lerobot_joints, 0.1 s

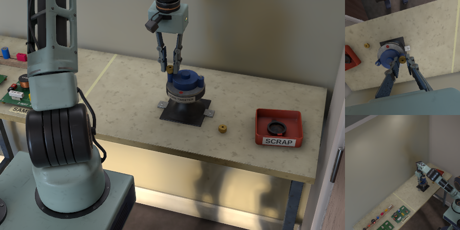R joints -28 44 -46 92 36 59 149, 566 -33 158, 1 0 -100, -2 100 0, 23. Torso joints 376. Base. Camera -527 -402 944, 72 24 -64, 30 -95 -2
{"j1.pos": -27.7, "j2.pos": 44.2, "j3.pos": -46.1, "j4.pos": 91.9, "j5.pos": 35.9, "j6.pos": 59.3, "j7.pos": 149.4, "grip.pos": 17, "t1.pos": 375.8, "forward.pos": 0.0, "left.pos": 0.0, "turn_left.pos": 0.0}

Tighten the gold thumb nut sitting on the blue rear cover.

{"j1.pos": -27.3, "j2.pos": 44.0, "j3.pos": -45.7, "j4.pos": 91.8, "j5.pos": 35.7, "j6.pos": 59.5, "j7.pos": 148.0, "grip.pos": 10, "t1.pos": 375.9, "forward.pos": 0.0, "left.pos": 0.0, "turn_left.pos": 0.0}
